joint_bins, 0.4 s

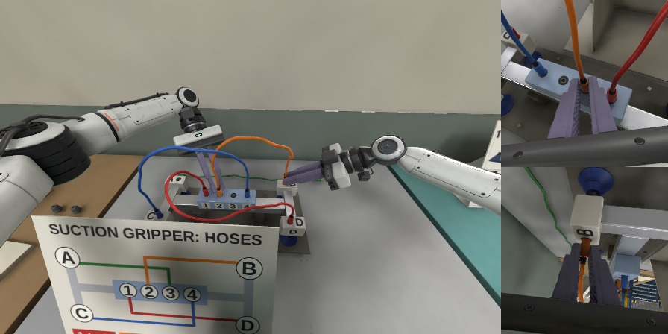R joints 69 55 -77 95 119 -48 -59, 525 -108 126, 18 78 -60, -98 19 -5, 13. L joints 88 20 -93 49 132 -107 -118, 462 107 151, -61 -37 -70, -49 87 -4, 13. Torso joints 405. Base. Head 2 43. Camera 153 2 520, 73 2 -68, 3 -100 0

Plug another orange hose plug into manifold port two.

128 129 128 129 127 129 128 45 128 127 128 127 128 128 128 55 128 128 128 128 128 128
